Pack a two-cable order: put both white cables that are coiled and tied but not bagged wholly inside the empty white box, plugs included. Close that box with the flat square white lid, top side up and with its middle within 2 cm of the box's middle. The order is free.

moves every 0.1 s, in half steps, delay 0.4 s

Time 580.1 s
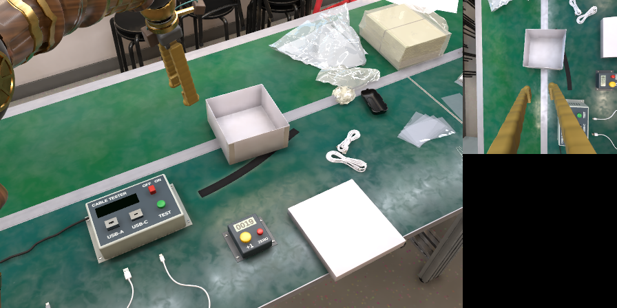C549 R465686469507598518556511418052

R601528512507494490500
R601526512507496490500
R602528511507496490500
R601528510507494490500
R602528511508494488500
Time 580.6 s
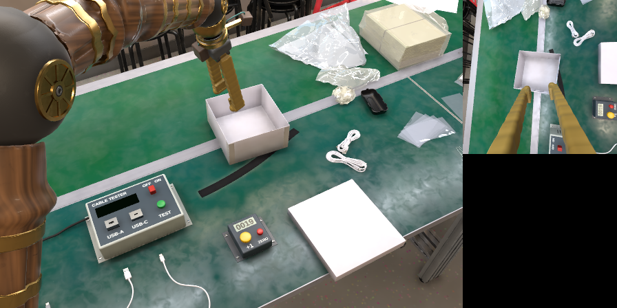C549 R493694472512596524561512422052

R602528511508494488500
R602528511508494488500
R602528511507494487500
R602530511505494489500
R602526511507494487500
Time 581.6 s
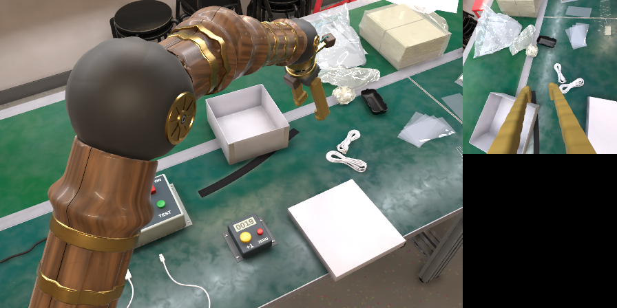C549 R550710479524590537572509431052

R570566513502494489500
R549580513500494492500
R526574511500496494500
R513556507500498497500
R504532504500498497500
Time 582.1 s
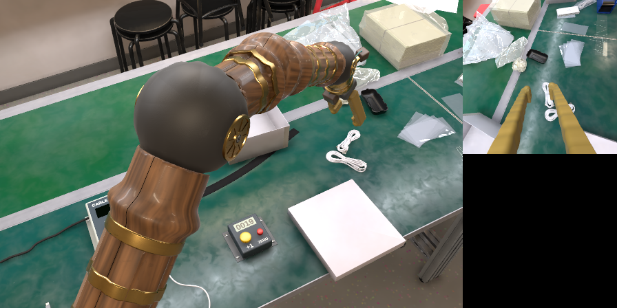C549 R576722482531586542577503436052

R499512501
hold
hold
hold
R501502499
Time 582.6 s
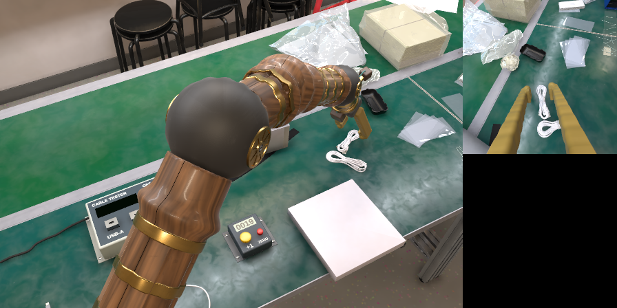C549 R582737484532585542579500439052

R501506499500498500500
R501510499
R500510497500498500500
R500510497
R501510499500498500500
R501510499
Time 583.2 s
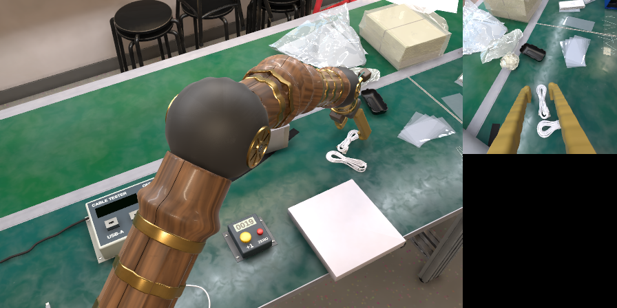C549 R582737484532585542579500439052

R501510499
R500510500
R500510500
R499508499
R499510499
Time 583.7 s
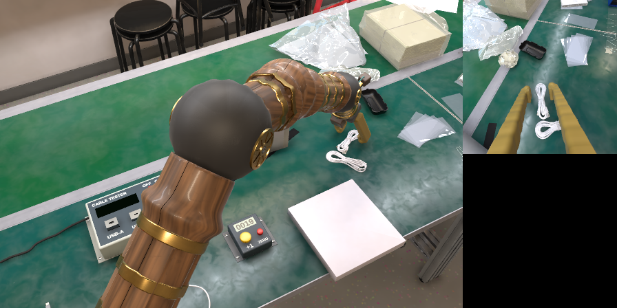C549 R582741483531585542580500441052

R500510500
R500500500
hold
hold
hold
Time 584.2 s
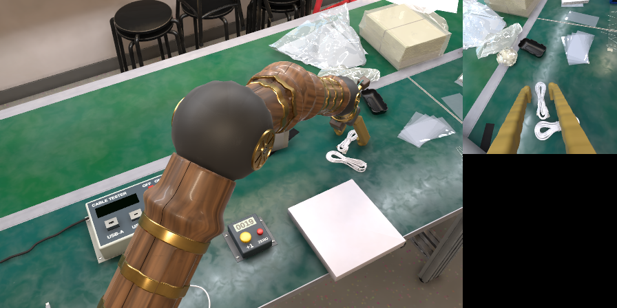C549 R582743483531585542580500441052

hold
hold
R500500500500500500490
R500500500500500500490
R500500500500500500490
hold
R500500500500498500461
hold
R500500500500500500500
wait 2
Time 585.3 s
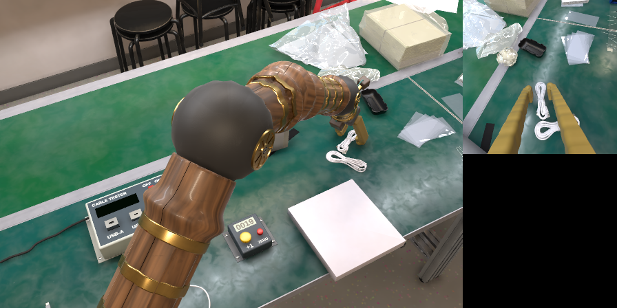C549 R582743483531585542580500441042

hold
hold
hold
hold
hold
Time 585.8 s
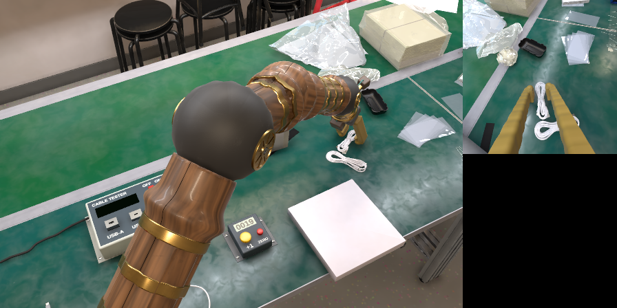C549 R582743483531585542581500441030

hold
hold
R501480501501500499500
R499456501504500498500
R490430502504500498500
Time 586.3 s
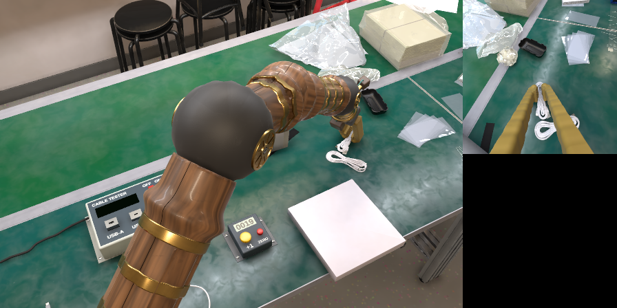C549 R582743483531585542581500441009

R482416502506498497500
R470406505506496497500
R462404508506496497500
R449410513504496498500
R437424512503494497500
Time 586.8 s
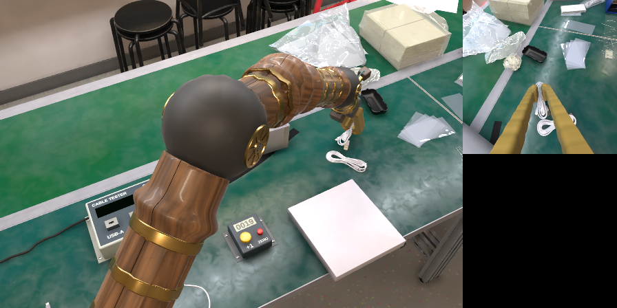C549 R580732484532583545581501441009

R421446514501492499500
R406464519500490500500
R400486519497488503500
R397496519497488503500
R397504519497488503500
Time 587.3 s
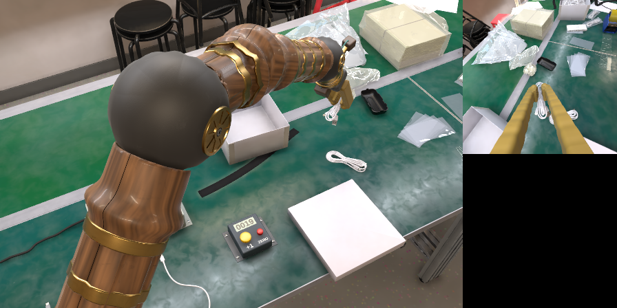C549 R567709486533580550584500445009

R396502520497488503500
R400500519497488503500
R397502519497488503500
R397502519497488503500
R397502519497488503500
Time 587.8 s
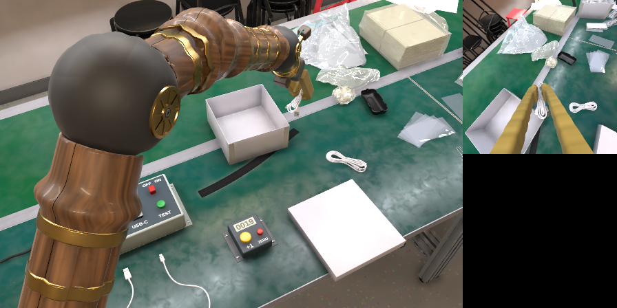C549 R539706491527581551589500454009

R401510517497488503500
R413518514496488502500
R435520511496492502500
R459518508497494503500
R482512505
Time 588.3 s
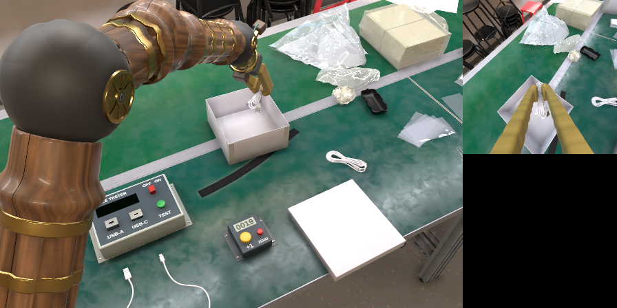C549 R511707497520583552593500463009

hold
hold
R500498500
hold
hold
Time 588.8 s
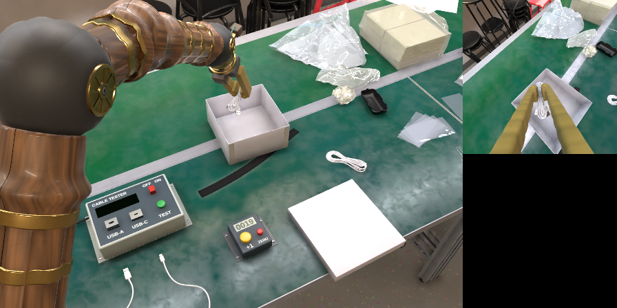C549 R498712499517584551595500468009

hold
R501520496
R504544493497500500500
R504570496
R501584499
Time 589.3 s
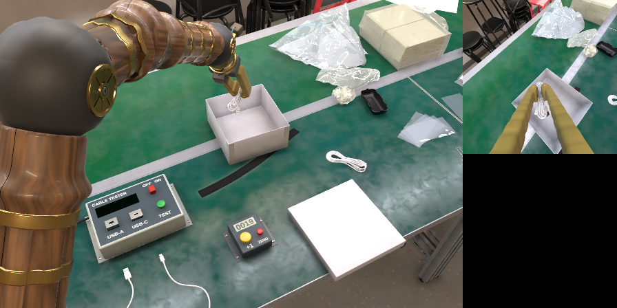C549 R498711499517584551595500469009

R500588500
R500580500
R500560500
R499542499
R500520500
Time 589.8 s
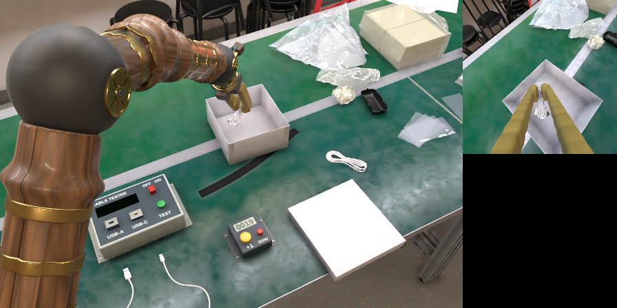C549 R499728498516585550595500469009

R501506499
hold
hold
hold
hold
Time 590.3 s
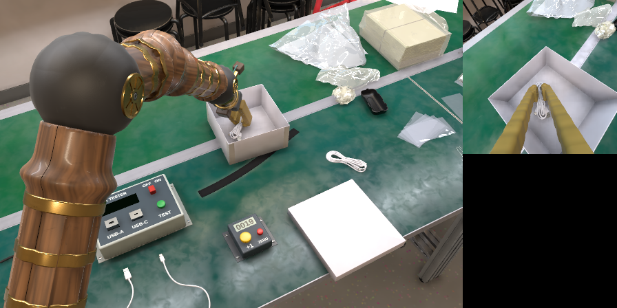C549 R499741498517585550595500469009

hold
hold
R500500500500500500527
hold
hold
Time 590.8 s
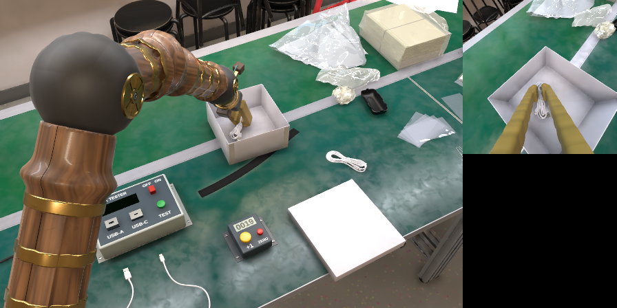C549 R499740498517585550595500469009

hold
hold
hold
hold
hold
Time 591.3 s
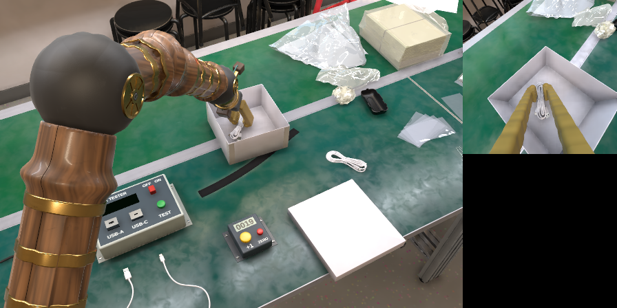C549 R499741498517585550595500468022

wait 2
R499478499501500499516
R499456499504500498500
R500430500507500498500
R501412501507500498500
R501398501508500497500
R508398497508504500500
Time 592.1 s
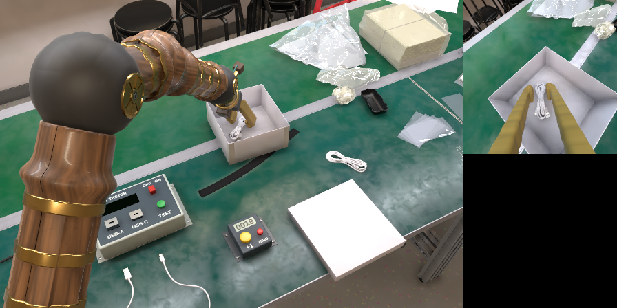C549 R499739498517585550595500469036

R533418482503516506500
R561442467499528510500
R579470459495538514500
R589492455493544516500
R595502452492548514500
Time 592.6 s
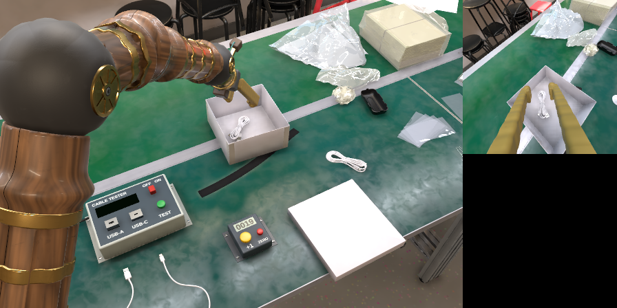C549 R499715498519581556595501467052

R593502450492550512500
R595502449492552509500
R593502450493552507500
R595502452494554503500
R592508452494554500500
